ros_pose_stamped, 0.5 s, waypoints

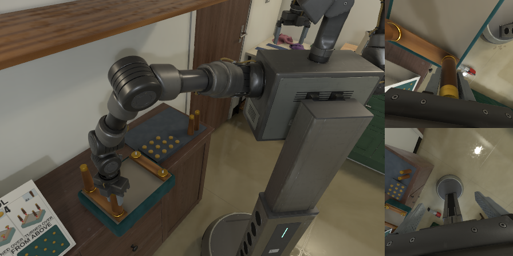R 381 -70 581, 0 0 -100, 0 -100 0, 110. L -91 680 174, 0 0 -100, -47 -88 0, 32. Base. Camera -652 525 970, 76 -14 -64, -14 -99 6
right_pose: {position: {x: 0.3807, y: -0.0697, z: 0.5812}, orientation: {x: 1.000, y: 0.000, z: 0.000, w: 0.000}}
right_gripper: {position: 0.1100}
left_pose: {position: {x: -0.0909, y: 0.6798, z: 0.1743}, orientation: {x: -0.970, y: 0.244, z: 0.000, w: 0.000}}
left_gripper: {position: 0.0323}
base: {forward: 0.0000, left: 0.0000, turn_left: 0.000}

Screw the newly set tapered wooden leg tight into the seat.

right_pose: {position: {x: 0.3805, y: -0.0696, z: 0.5811}, orientation: {x: 1.000, y: 0.000, z: -0.001, w: 0.000}}
left_pose: {position: {x: -0.0909, y: 0.6802, z: 0.1741}, orientation: {x: -0.687, y: 0.726, z: -0.001, w: 0.000}}
left_gripper: {position: 0.0000}
base: {forward: 0.0001, left: 0.0000, turn_left: 0.000}
